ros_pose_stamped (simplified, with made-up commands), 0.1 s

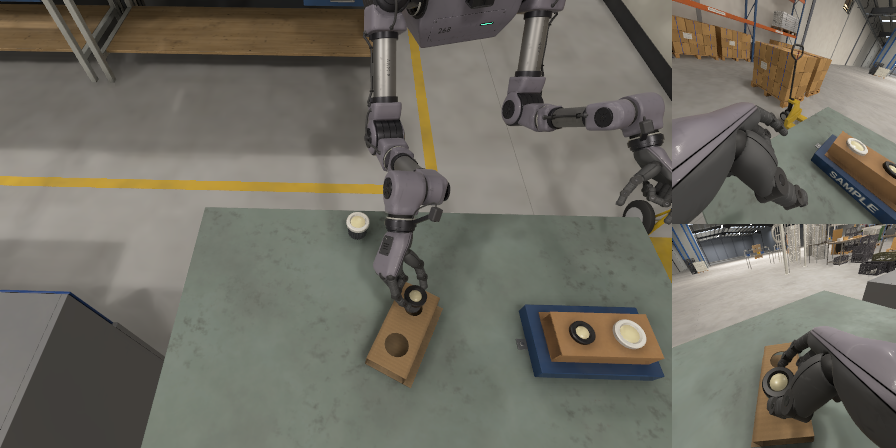R 698 -350 1013, 56 37 -74, 47 -88 -8, 27, tips 15 18 124, 23 75 125, 5 45 63, -12 43 55, -28 40 51. L 658 203 1072, 53 -53 -67, -71 -71 0, 54, tips 15 1 124, 25 -93 126, 5 -44 74, -11 -40 66, -27 -37 59. Base. Camera 978 -590 1777, -54 14 -83, 25 97 0
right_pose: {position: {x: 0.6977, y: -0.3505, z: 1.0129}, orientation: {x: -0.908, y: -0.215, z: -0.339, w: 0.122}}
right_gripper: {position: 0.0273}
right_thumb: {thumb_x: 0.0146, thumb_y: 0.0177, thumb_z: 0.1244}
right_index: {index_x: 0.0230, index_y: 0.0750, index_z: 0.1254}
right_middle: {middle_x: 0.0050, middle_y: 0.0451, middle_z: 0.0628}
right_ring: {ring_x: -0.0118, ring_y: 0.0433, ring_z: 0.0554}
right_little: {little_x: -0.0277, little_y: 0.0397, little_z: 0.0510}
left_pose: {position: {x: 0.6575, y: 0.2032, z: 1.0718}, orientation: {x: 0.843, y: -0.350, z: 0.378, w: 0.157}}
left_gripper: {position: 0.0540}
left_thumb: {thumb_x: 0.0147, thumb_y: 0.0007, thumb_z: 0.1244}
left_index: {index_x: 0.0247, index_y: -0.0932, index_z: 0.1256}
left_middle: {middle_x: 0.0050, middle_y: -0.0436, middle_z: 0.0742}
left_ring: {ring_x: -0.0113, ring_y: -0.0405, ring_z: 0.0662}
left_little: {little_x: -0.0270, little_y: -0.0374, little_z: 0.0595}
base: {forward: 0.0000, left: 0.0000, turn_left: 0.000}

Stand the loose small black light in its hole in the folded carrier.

right_pose: {position: {x: 0.6988, y: -0.3517, z: 1.0144}, orientation: {x: -0.907, y: -0.215, z: -0.340, w: 0.122}}
right_gripper: {position: 0.0119}
right_thumb: {thumb_x: 0.0163, thumb_y: 0.0288, thumb_z: 0.1229}
right_index: {index_x: 0.0221, index_y: 0.0645, index_z: 0.1233}
right_middle: {middle_x: 0.0050, middle_y: 0.0443, middle_z: 0.0633}
right_ring: {ring_x: -0.0116, ring_y: 0.0427, ring_z: 0.0557}
right_little: {little_x: -0.0274, little_y: 0.0398, little_z: 0.0509}
left_pose: {position: {x: 0.6589, y: 0.2019, z: 1.0722}, orientation: {x: 0.843, y: -0.350, z: 0.378, w: 0.156}}
left_gripper: {position: 0.0541}
left_thumb: {thumb_x: 0.0147, thumb_y: 0.0011, thumb_z: 0.1244}
left_index: {index_x: 0.0247, index_y: -0.0934, index_z: 0.1256}
left_middle: {middle_x: 0.0050, middle_y: -0.0436, middle_z: 0.0743}
left_ring: {ring_x: -0.0114, ring_y: -0.0405, ring_z: 0.0663}
left_little: {little_x: -0.0270, little_y: -0.0374, little_z: 0.0588}
base: {forward: -0.0043, left: 0.0006, turn_left: 0.019}
